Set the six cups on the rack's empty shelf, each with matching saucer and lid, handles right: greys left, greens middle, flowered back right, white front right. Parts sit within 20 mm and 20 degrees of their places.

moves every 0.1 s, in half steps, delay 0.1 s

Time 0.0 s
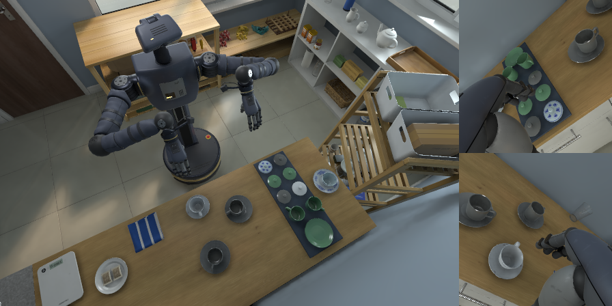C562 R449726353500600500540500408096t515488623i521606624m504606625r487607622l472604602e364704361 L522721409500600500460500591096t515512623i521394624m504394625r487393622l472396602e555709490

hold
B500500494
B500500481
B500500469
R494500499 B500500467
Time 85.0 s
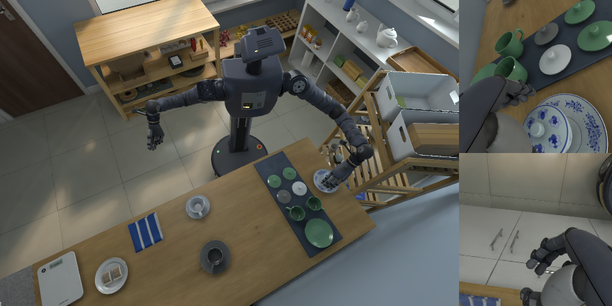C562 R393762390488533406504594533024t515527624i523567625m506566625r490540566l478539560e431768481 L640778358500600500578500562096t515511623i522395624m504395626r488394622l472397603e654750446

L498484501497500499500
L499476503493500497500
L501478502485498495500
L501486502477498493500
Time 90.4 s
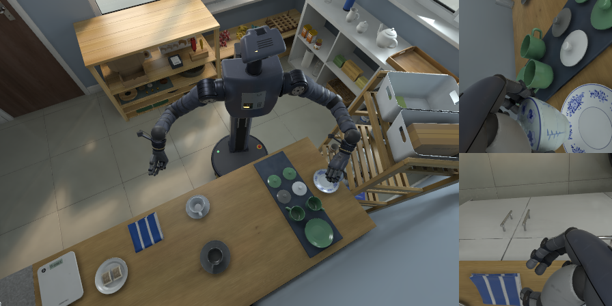C562 R401762353473533409509594531024t515527624i523567625m506566625r490540566l478539560e414765453 L640771358523589460577508563064t515492624i521414625m504410625r488411622l473416609e654752466

hold
hold
hold
B499500501
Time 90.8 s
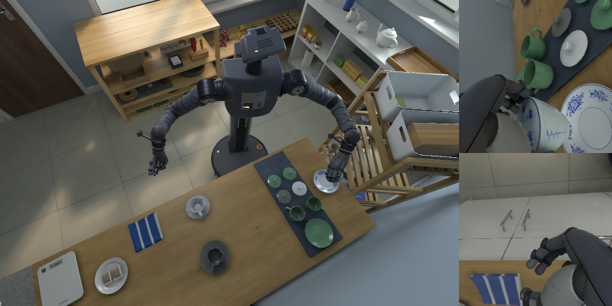C562 R401762353473533409509595531024t515527624i523567625m506566625r490540566l478539560e414765453 L640771358523589460577508563064t515492624i521414625m504410625r487411622l473416609e654752466

B498500501
B496500502
B494500503
B493500505
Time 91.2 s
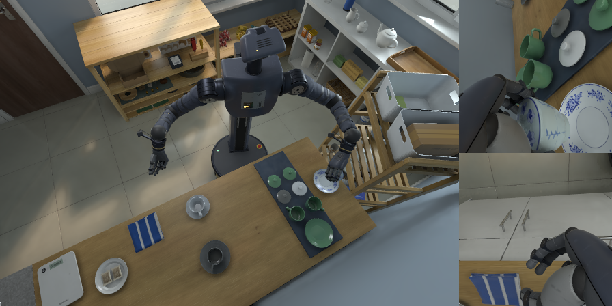C562 R402762354474533409509595531024t515527624i523567625m506566625r490540566l478539560e414765453 L641771360523589460577508563064t515492624i521414625m504410625r487411622l473416609e654752467

B492500506
B491500506
B491500506
B491500506
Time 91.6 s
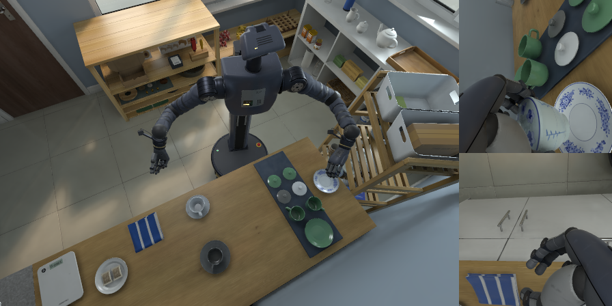C562 R403762356475533409509595531024t515527624i523567625m506566625r490540566l478539560e414765455 L642771366524589460576508564064t515492624i521414625m503410625r487411622l473416609e653752473

B490500506
B490500506
B490500506
B491500505
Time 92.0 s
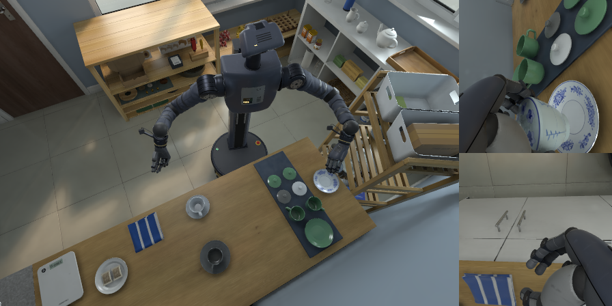C562 R404762358477533408508595532024t515527624i523567625m506566625r490540566l478539560e414765457 L643771372525589461575508566064t515492624i521414625m503410625r487411622l473416609e652752479

B492500504
B494500504
B495500503
B496500502
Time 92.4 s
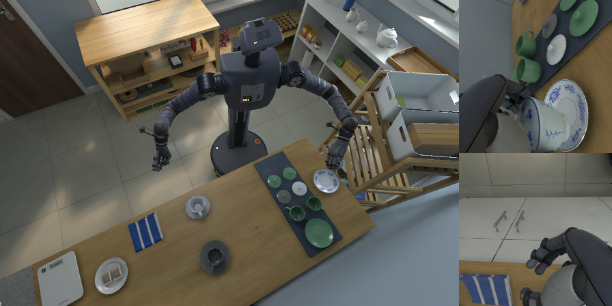C562 R405762359478533408508595532024t515527624i523567625m506566625r490540566l478539560e413765459 L644771377525589461574508567064t515492624i521414625m503410625r487411622l473416609e651752485

Lt498478498m501508500r501503500 B498500501
B498500502
B492500505
B480500512
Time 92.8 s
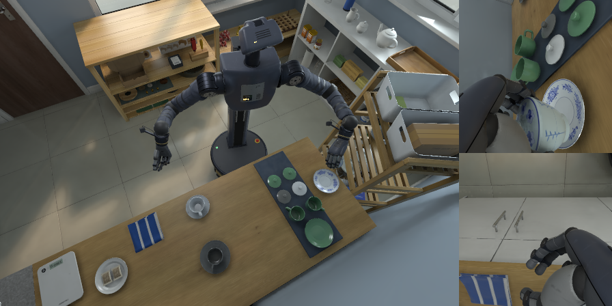C562 R406762360479533408507594532024t515527624i523567625m506566625r490540566l478539560e413765460 L644771380525589462573508567064t514492624i521414625m504410626r488410622l473416609e651752488

B468499519
Lt501478498 B458499526
R500496507 L499494510 B449499530
B442498534
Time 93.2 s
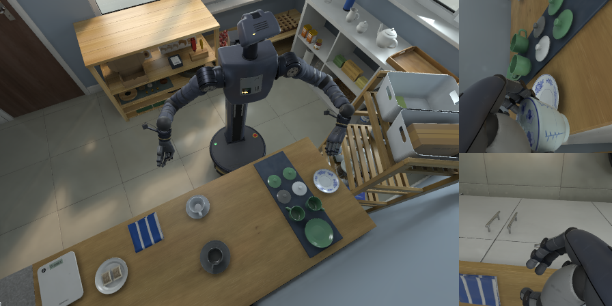C562 R411762369486533407505595532024t515527624i523567625m506566625r490540566l478539560e410765469 L647771407528589463568508573064t514492624i521414625m504411626r488410622l473416609e646752515

B438498538
R499498503 B437498538
L499498503 B439498537
B442498535
